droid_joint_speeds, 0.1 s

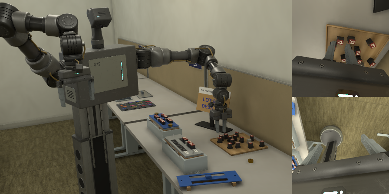R joints -29 140 48 121 -70 39 161, 421 -319 429, 0 0 -100, 0 -100 0, 110. L joints 87 71 -114 101 -63 -6 95, 404 520 67, 0 0 -100, 41 91 0, 27. Torso joints 836. Base. Camera 1559 -852 750, -77 58 -26, 61 79 -6

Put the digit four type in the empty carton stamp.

[-0.01, 0.00, 0.00, -0.01, 0.00, 0.00, -0.01, 0.00, -0.10, -0.05, -0.01, -0.07, 0.11, -0.02, -0.02, 0.75, 0.000, 0.000, 0.000, 0.00]
